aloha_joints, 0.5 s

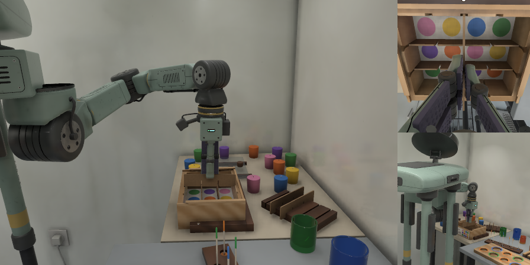R joints -56 100 76 127 72 96 131, 582 -53 102, -3 2 -100, -40 -92 0, 1. Torso joints 618. Base. Camera 301 -653 386, 38 89 -26, 92 -40 -4
[-0.982, 1.747, 1.330, 2.214, 1.258, 1.679, 2.285, 0.01, 0.618, 0.000, 0.000, 0.000]

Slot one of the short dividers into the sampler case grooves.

[-1.009, 1.712, 1.371, 2.268, 1.334, 1.630, 2.273, 0.00, 0.618, 0.000, 0.000, 0.000]
